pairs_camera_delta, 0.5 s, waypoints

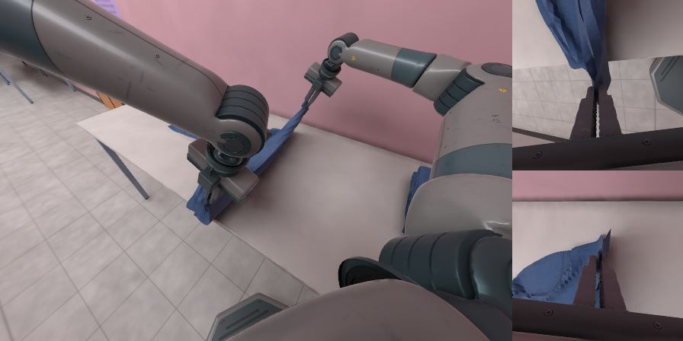R 225 -296 773, -18 32 93, 76 65 -8, 6. L -111 65 426, -35 49 80, 75 66 -7, 5. Base. Head -24 46. Camera 1343, 0 -69 -72

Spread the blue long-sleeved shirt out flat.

R: position x=+37 y=+62 z=+26 rotation rx=-5.7 ry=+1.3 rz=-2.9 grip=+2 | L: position x=+38 y=+62 z=+26 rotation rx=-6.1 ry=+1.0 rz=-2.9 grip=-5 | base forward=+0 left=+0 turn_left=+0.0 | head pan=+0.2 tilt=+0.1
